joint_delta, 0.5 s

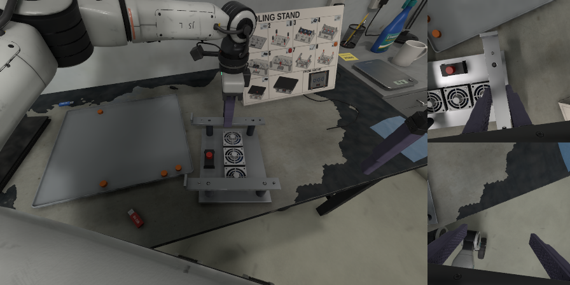R joints -26 132 28 116 -58 71 -140, 392 -295 168, 0 0 -100, 0 -100 0, 128. L joints 100 15 -106 69 -75 82 -23, 543 79 79, -2 1 -100, 97 25 -2, 29. Torso joints 206. Base. Head 15 52. Camera 143 19 468, 60 16 -78, 25 -97 0

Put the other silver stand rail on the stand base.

R499500500499500500500500 L494499497500495493501510 B500500500 E500500
